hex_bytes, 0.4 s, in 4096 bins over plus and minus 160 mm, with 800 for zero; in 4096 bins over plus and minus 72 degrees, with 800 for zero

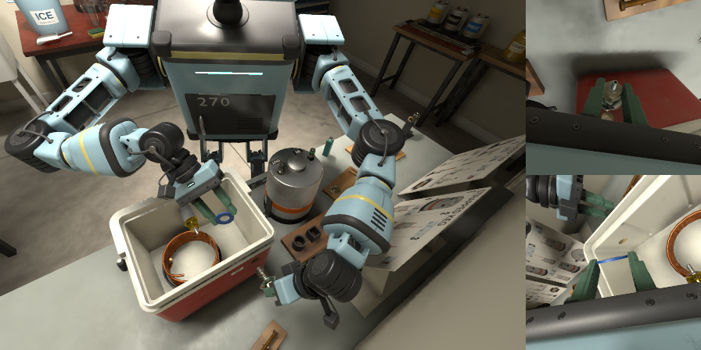R -63 522 319, 59 72 -37, -81 55 -22, 42. L 65 647 191, -44 89 14, -82 -34 -46, 25. Base. Camera 1542, 4 76 65, 100 -6 0

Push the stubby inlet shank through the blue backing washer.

78286EB217F087F5FEB577F87FE8087FD7F37FCFFF800800800
